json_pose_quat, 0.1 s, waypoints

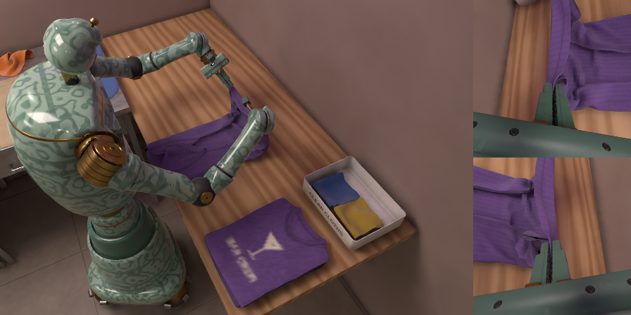R 612 -105 992, 32 62 -71, 84 16 52, 4. L 609 142 992, 34 -62 -71, -84 13 -52, 3. Base. Camera 119 -980 1984, 26 59 -77, 89 -45 -3
{"right": {"position": [0.612, -0.105, 0.992], "rotation": [0.049, -0.528, -0.760, -0.377], "gripper": 0.004}, "left": {"position": [0.609, 0.142, 0.992], "rotation": [0.044, 0.539, -0.750, 0.380], "gripper": 0.003}, "base": [0.000, 0.000, 0.000]}

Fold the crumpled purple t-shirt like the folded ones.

{"right": {"position": [0.589, -0.104, 1.026], "rotation": [0.084, -0.536, -0.758, -0.361], "gripper": 0.000}, "left": {"position": [0.585, 0.142, 1.026], "rotation": [0.078, 0.549, -0.749, 0.362], "gripper": 0.002}, "base": [-0.001, 0.000, 0.000]}
